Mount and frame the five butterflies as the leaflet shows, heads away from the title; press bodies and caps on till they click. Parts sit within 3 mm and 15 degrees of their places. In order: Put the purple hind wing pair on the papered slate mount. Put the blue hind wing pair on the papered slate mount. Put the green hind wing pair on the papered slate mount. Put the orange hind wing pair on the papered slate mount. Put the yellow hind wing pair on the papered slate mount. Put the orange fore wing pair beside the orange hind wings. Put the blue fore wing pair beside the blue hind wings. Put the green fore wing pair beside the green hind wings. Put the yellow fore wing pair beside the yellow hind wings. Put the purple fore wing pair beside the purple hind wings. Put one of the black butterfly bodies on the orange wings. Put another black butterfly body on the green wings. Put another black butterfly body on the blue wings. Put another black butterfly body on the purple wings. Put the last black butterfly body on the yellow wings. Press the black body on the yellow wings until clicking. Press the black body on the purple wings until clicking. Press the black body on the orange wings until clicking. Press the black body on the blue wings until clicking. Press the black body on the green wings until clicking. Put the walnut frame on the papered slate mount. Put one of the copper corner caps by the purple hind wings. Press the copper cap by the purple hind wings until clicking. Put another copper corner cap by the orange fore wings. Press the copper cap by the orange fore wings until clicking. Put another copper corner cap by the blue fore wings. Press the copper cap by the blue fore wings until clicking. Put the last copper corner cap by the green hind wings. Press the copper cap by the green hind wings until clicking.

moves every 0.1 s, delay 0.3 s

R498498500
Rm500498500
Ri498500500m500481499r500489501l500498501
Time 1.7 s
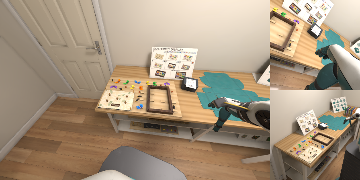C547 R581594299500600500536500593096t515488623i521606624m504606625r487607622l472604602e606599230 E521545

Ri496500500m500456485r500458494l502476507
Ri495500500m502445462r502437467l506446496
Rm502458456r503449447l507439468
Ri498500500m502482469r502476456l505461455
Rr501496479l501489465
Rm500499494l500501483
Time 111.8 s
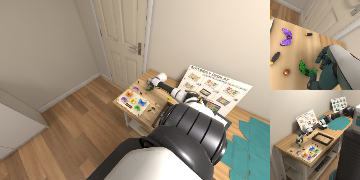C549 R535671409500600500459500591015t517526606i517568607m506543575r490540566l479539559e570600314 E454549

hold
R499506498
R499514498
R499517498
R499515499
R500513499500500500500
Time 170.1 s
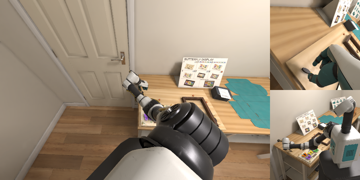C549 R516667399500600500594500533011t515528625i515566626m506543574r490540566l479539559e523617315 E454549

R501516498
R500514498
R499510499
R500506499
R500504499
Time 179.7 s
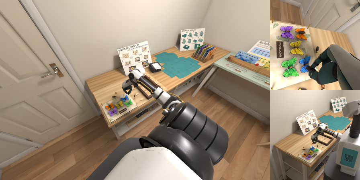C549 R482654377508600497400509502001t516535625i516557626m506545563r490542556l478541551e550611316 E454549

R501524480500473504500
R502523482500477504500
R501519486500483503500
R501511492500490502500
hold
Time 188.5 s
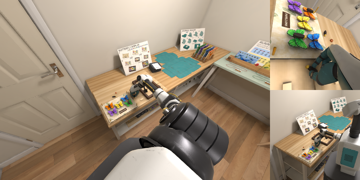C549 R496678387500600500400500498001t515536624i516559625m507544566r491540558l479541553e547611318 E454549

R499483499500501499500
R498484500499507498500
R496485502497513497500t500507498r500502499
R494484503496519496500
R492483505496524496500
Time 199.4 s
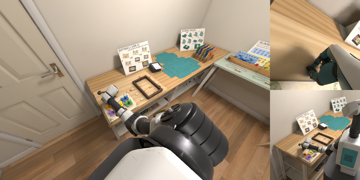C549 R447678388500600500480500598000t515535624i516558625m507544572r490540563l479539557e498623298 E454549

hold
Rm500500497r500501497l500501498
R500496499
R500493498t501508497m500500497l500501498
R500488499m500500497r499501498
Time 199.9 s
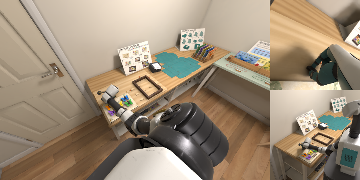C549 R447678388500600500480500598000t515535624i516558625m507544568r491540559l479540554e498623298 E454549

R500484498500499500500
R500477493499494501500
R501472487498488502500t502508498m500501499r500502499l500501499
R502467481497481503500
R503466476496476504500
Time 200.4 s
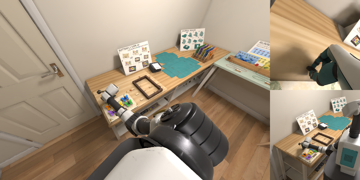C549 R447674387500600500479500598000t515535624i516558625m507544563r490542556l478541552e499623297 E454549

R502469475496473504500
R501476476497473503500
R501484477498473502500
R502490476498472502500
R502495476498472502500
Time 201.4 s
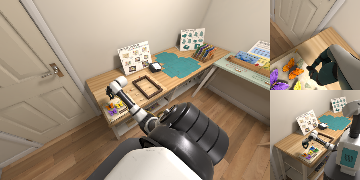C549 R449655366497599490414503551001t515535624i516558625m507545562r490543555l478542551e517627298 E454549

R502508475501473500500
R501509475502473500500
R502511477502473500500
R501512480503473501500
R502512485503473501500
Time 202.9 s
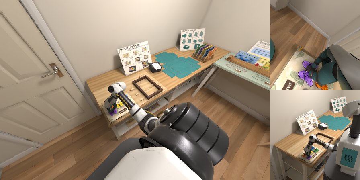C549 R452668344501600500417500444001t515535624i516558625m507545562r490543555l478542551e517627298 E454549

R500502499
R500502498
R500502498
hold
hold
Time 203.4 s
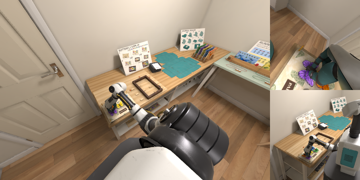C549 R452670344499600499417498444001t515535624i516558625m507545562r490543555l478542551e517627298 E454549

hold
Rt500504499i500496499
Rt499500500i500499500
Rt500498500i500502500
Rt500496500i500504500
Rt501492500i500509500m500500502r500499502l500499501
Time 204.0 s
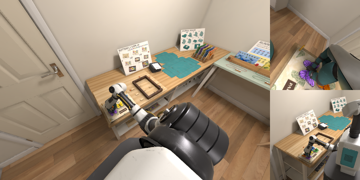C549 R452671344499600499417498444002t515535624i516558626m507545562r490543555l478542551e517627298 E454549

Rt500494500i499508500m500497504r500496504l501497503
Ri499505500m500499507r500499505l500499504
Rr500499503l500499503
Rm499500504r500500506l500499506
Rm499500502
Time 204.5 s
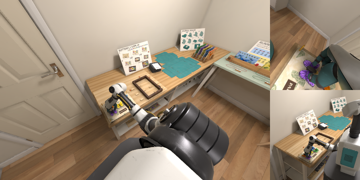C549 R452671344499600499417498444013t515527624i515567626m507543565r490541558l478540553e517627298 E454549

Rm500500502r500500504
Rm500500502r500500502l501500501
Rm500500502
Rt500498500i500501500m500500502
R500496499m500500502
R500493499m500501502
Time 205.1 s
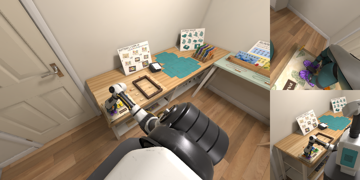C549 R452671344499600499417498444013t515527624i515568626m506543572r490540566l479539559e517627298 E454549

R500490499
R499488499
R499488499
R500489499
R500489499
R500489499
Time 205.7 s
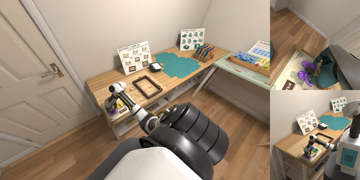C549 R452668344499600499417498444016t515525624i515569626m506544574r490540566l479539559e518627298 E454549

R500492499
hold
hold
hold
B500498499
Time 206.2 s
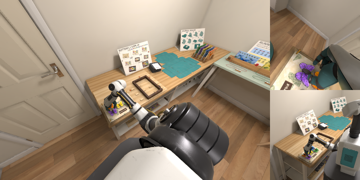C549 R452663344499600499417498444016t515525624i515569626m506544574r490540566l479539559e518626299 E454549

B501493497
B502485495
B502476492
B502468489
B503462487
B504457485
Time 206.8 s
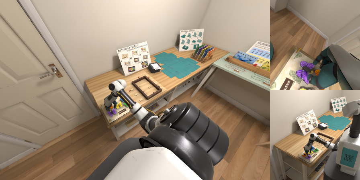C549 R452663345499600499417499444016t515525624i515569626m506544574r490540566l479539559e519626301 E454549

B504452483
B504448482
B504446481
B505445481
B505444481
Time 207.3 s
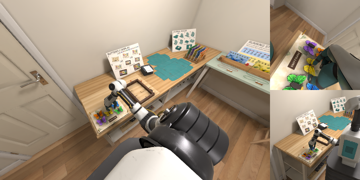C549 R452663345499600499417498444016t515525624i515569626m506544574r490540566l479539559e519626300 E454549

B504446481
B504448482
B504452483
B504457485
B503463487
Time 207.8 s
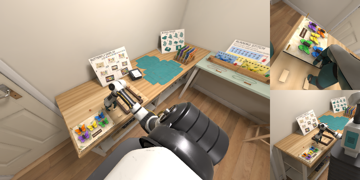C549 R452663344499600498417498444016t515525624i515569626m506544574r490540566l479539559e518626299 E454549

B502470490
R499498498 B502477492
B502485495
hold
hold
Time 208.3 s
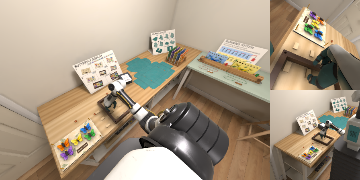C549 R451663343499600498417498444016t515525624i515569626m506544574r490540566l479539559e517626298 E454549

hold
hold
hold
hold
hold
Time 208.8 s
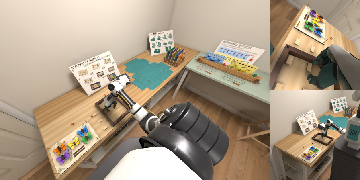C549 R451663344499600499417498444016t515525624i515569626m506544574r490540566l479539559e518626299 E454549

hold
hold
hold
hold
R503498508500498500500
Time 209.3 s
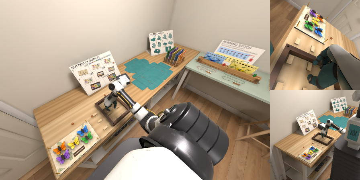C549 R452663344499600499417498444016t515525624i515569626m506544574r490540566l479539559e518626299 E454549

R507498519501496499500
R512497532501493499500
R515497539501491499500
R518497543500491499500
R519499541500491500500
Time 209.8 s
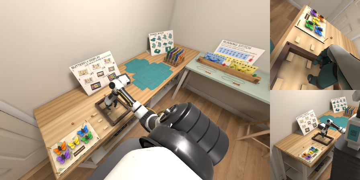C549 R453663348499600499418499442016t515525624i515569626m506544574r490540566l479539559e518625303 E454549

R517504532501493500500
R513508521501495500500
R507506509501497500500
hold
hold
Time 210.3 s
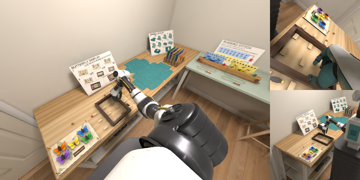C549 R462664368500600499428500431016t515525624i515569626m506544574r490540566l479539559e514613318 E454549

hold
hold
hold
R500502499
R501506500
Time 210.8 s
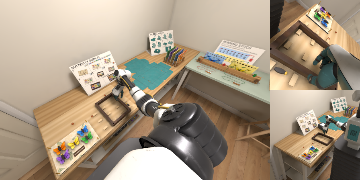C549 R464665371500600500430500429016t515525624i515569626m506544574r490540566l479539559e513612321 E454549

R501511500
R501514499
R500513498
R500510498
R500506499
R500503499
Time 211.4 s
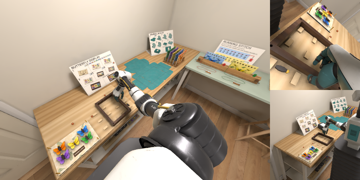C549 R464670371500600500430500429016t515525624i515569626m506544574r490540566l479539559e511611321 E454549

R500501499
hold
hold
hold
hold
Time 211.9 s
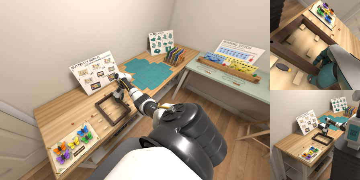C549 R464674371500600500430500429016t515525624i515569626m506544574r490540566l479539559e510611321 E454549

hold
R501498498
hold
R501498498
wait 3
R497498496
R494498493
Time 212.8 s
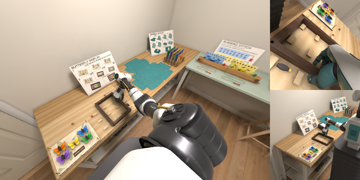C549 R464674371500600500430500429016t515525624i515569626m506544574r490540566l479539559e510611320 E454549

R492498490
R492498489
R491498489t500503500
R492498490
R493498492t501505500
R495499494t501506500
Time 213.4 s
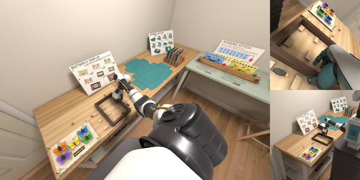C549 R461674368500600500430500429019t515522625i515569626m506544574r490540566l479539559e510613318 E454549

Rt501507499
hold
Rt500506499
Rt500505499
hold
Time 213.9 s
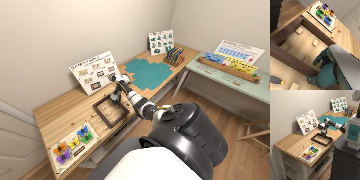C549 R459674366500600500430500429018t515523625i515569626m506544574r490540566l479539559e509614316 E454549

Rt500504499
hold
Rt500503499
Rt500502499
hold
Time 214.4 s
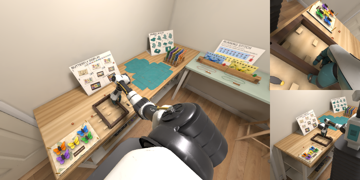C549 R459675366500600500430500429015t515526624i515569626m506544574r490540566l479539559e509614316 E454549

R500497499t500503500i500496499
R502495500t500509498i501489497m500500498r500500499l500500499
R503491501t501516496i502482495m500500497r500500497l500500497
R502488500t502520493i503481493m500500497l501500497
R500487499t502514496i502488496m500500497r500500497
R500488499t501505499i501495499m500500497r500500497l501501497
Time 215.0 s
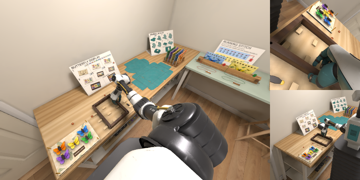C549 R459674366500600500430500429008t515530623i516562624m506544573r490540565l479539559e509614317 E454549

R504487499t500504499m500500497
R510482500499499500500t500502500i500497500m500500497r500500497
R518478500499498500500t500499500i500498499m500500497r500500497l500500498
R528477500499497500500t500498501i500499500r499501498l500501499
R536485497500496500500t500495501i499505501m500498505r500499504l500498504
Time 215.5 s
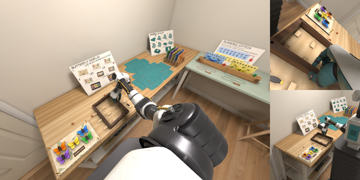C549 R460668366500600500430500429005t515533623i516562625m507544568r490540561l479540554e512614317 E454549

R539498494500496500500t500496501m500498505l500499504
R535509492l500499502
R526515493500499500500m500500502r500500502l500500502
R515514495m500500502r500500502
R505508497
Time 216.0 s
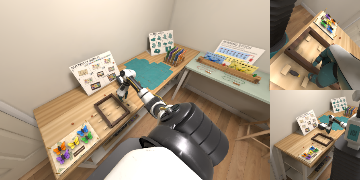C549 R476662365500600500434500425009t515529624i515565625m507542571r491539563l479539557e526615318 E454549

Rm499501501l500500502
Rm499501501r500501501
R500498499
R500499499m500501501
R500505499m500501501
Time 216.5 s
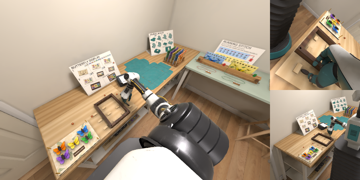C549 R481667364500600500435500424011t515528624i515565625m506542573r491539565l479538559e533616316 E454549

R499512499
R499516498
R499516498
R500513499
R500510499
R500507499
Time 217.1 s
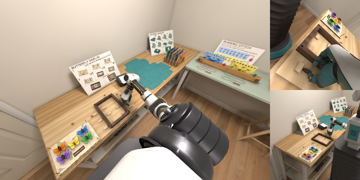C549 R481672364500600499435500424011t515528624i515566625m506543574r491540566l479538560e531616316 E454549

R500505499
hold
hold
Rt500504500i501496500
Rt500505500
